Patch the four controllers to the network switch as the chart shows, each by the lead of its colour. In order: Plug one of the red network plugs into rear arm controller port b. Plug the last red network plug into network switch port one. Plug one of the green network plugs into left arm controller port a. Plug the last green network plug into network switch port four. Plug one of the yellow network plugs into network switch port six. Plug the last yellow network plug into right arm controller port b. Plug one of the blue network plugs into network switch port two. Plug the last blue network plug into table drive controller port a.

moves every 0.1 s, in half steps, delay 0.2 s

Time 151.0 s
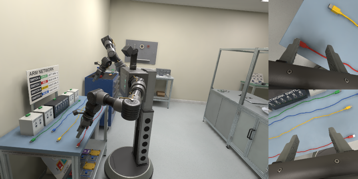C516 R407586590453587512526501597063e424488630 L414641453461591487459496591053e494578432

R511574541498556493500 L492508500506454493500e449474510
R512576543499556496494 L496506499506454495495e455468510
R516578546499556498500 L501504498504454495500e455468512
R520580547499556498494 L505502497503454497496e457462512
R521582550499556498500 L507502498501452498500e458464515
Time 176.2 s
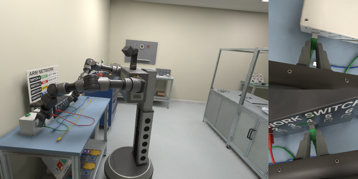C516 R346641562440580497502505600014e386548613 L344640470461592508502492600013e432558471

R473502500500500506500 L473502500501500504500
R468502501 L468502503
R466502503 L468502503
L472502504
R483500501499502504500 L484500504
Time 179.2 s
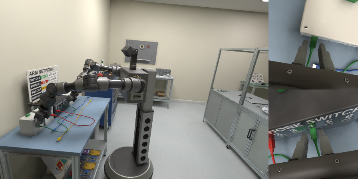C516 R345638562440580499506505600024e386547612 L344637470461592506498492600024e433556470

R520490539502536494503e514480481 L521490493498462501503
R521500556500536494500e512470493 L523498492498462501500
R525502572500538494500e507472506 L530500490498460501500
R531500580500538494500e504470516 L534498491498460501500
R536500583500536494500e502468523 L538498492498462501500
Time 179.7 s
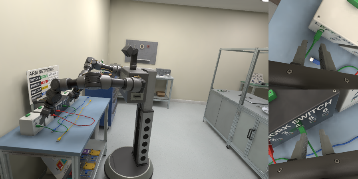C516 R350634572446582516536505593027e389541610 L350633468459591491467494594027e437552465

R537500588498536493500e497470532 L538500490496462499500
R536500585498538493500e496472534 L538500490496462499500
R536500585498538493500e495476538 L538500490496460499500
R536502585498536493500e491484545 L540500491498460501500
R538500586497536495500 L542500491498460501500
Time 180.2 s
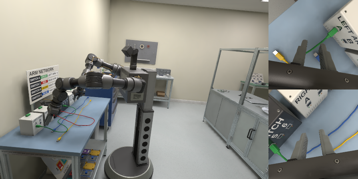C516 R359634594458585531564504577027e389534618 L359633466464590476437496577027e438551464

R538500586497538495500 L542498491496462499500
R538502584497538495500 L540498493496462499500
R536502583495536494500 L540500493496460499500e488484519
R536502583495536494500 L542502491496460499500e487478523
R537502581495536494500 L542502491497460497500e486478525
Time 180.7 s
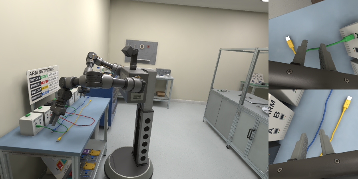C516 R368634615473588539585503552027e385532634 L370633463475589463414497551027e437550465

R534512576497538495500 L542512493497460497500e485490525
R531524567497538497500 L535526494497460497500e481494530
R526538555495536496500 L531542494497462497500e477510531
R521544543495534496500 L524548495496464499500
R516540532497528497500 L520544497496470499500
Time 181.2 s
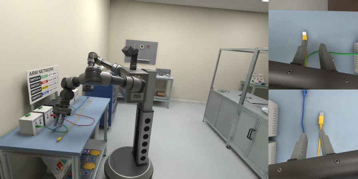C516 R377639636491591541598501519027e382535651 L380638461493588453401500515027e433547472

R511528520498518499500 L513532498499478498500
R508514509498510499500 L509518498501488498500
hold
R502500501
hold
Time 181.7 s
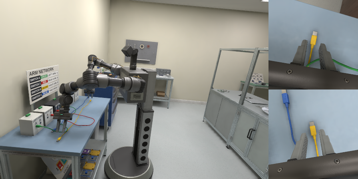C516 R380645641499592540600500503027e381540657 L384645461502588452400501498027e430554475

hold
hold
R500502500 L499502498
R499512504 L498514491499500502500
R495526509499502502500 L497526482
R495536511 L495536480
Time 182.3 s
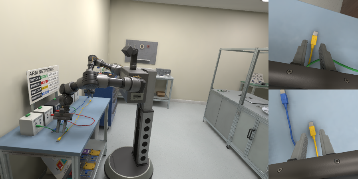C516 R380647641499592540600500504027e380541657 L383647460501587452400500498027e430554475

R495538509 L494540484
R499532504500502500500e494522492 L498534491498500501500
R500522500 L501522498
R500510500 L500510500
L500504500
